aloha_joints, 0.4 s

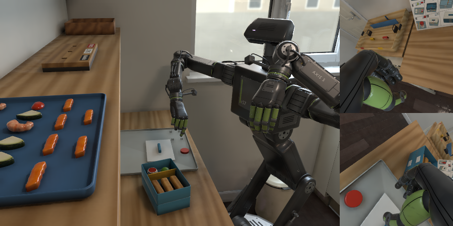R joints 107 67 -115 128 101 -41 -34, 371 -164 128, 18 -1 -98, 10 100 1, 33, tips 15 14 124, 15 80 125, 7 44 74, -10 40 66, -21 40 59. L joints 115 71 -68 122 84 -115 69, 372 334 373, -1 0 -100, -90 -43 1, 18, tips 15 -30 125, 21 -63 125, 5 -63 125, -12 -63 122, -27 -66 109. Torso joints 449. Base. Camera 939 895 740, -40 -82 -40, -90 44 0
[2.007, 1.233, -1.190, 2.131, 1.474, -1.999, 1.201, 0.19, 0.015, -0.030, 0.125, 0.021, -0.063, 0.125, 0.005, -0.063, 0.125, -0.012, -0.063, 0.122, -0.027, -0.066, 0.109, 1.873, 1.175, -2.015, 2.236, 1.755, -0.711, -0.602, 0.34, 0.015, 0.014, 0.124, 0.015, 0.080, 0.125, 0.007, 0.044, 0.074, -0.010, 0.040, 0.066, -0.021, 0.040, 0.059, 0.449, 0.000, 0.000, 0.000]

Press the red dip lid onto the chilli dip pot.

[2.007, 1.232, -1.190, 2.130, 1.473, -1.999, 1.200, 0.19, 0.015, -0.030, 0.125, 0.021, -0.063, 0.125, 0.005, -0.063, 0.125, -0.012, -0.063, 0.122, -0.027, -0.066, 0.109, 1.737, 1.201, -2.055, 2.215, 1.721, -0.651, -0.766, 0.34, 0.015, 0.014, 0.124, 0.016, 0.080, 0.125, 0.007, 0.044, 0.074, -0.010, 0.040, 0.066, -0.021, 0.040, 0.060, 0.449, 0.000, 0.000, 0.000]
